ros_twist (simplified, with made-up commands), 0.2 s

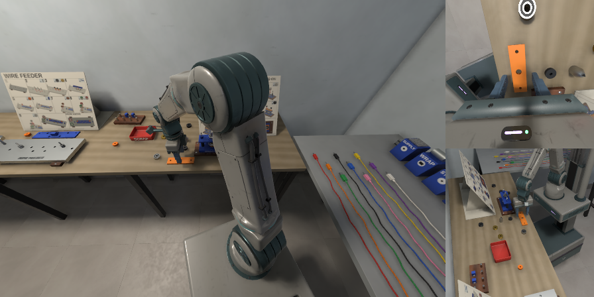R 476 159 41, 0 0 -100, 95 -31 0, 52. Camera -1 124 556, 64 -23 -73, -33 -94 0

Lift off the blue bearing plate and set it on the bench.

twist: {linear: {x: 0.012, y: -0.087, z: 0.174}, angular: {x: 0.00, y: 0.00, z: 0.00}}
gripper: {position: 0.055}
